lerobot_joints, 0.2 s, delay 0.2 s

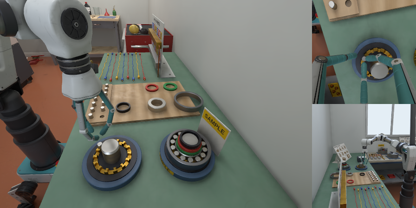R joints 127 61 -118 124 102 -82 91, 507 -281 938, 0 0 -100, 85 -53 0, 20, tips 0 -27 200, 9 6 199, -10 6 199. Torso joints 286. Base. Camera 657 -576 1270, 5 80 -60, 100 -4 3
{"j1.pos": 127.3, "j2.pos": 61.0, "j3.pos": -118.4, "j4.pos": 123.9, "j5.pos": 102.3, "j6.pos": -82.0, "j7.pos": 90.6, "grip.pos": 11, "thumb_x.pos": 0.0, "thumb_y.pos": -26.9, "thumb_z.pos": 199.8, "index_x.pos": 9.2, "index_y.pos": 5.8, "index_z.pos": 199.4, "middle_x.pos": -9.7, "middle_y.pos": 5.7, "middle_z.pos": 199.4, "t1.pos": 286.0, "forward.pos": 0.0, "left.pos": 0.0, "turn_left.pos": 0.0}

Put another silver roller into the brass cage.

{"j1.pos": 128.5, "j2.pos": 53.3, "j3.pos": -115.9, "j4.pos": 133.2, "j5.pos": 105.5, "j6.pos": -78.6, "j7.pos": 100.0, "grip.pos": 11, "thumb_x.pos": 0.0, "thumb_y.pos": -26.8, "thumb_z.pos": 199.8, "index_x.pos": 9.1, "index_y.pos": 5.7, "index_z.pos": 199.4, "middle_x.pos": -9.6, "middle_y.pos": 5.8, "middle_z.pos": 199.4, "t1.pos": 285.2, "forward.pos": 0.0, "left.pos": 0.0, "turn_left.pos": 0.0}
